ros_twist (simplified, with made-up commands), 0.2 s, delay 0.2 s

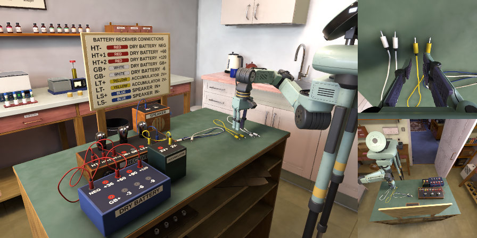R 503 118 54, 2 1 -100, 29 96 2, 25. Base. Camera -72 1071 482, 68 -64 -35, -68 -73 1

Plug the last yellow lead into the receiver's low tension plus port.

twist: {linear: {x: 0.000, y: 0.000, z: 0.000}, angular: {x: 0.00, y: 0.00, z: 0.00}}
gripper: {position: 0.025}
cmd_vel: {linear: {x: 0.000, y: 0.000}, angular: {z: 0.00}}
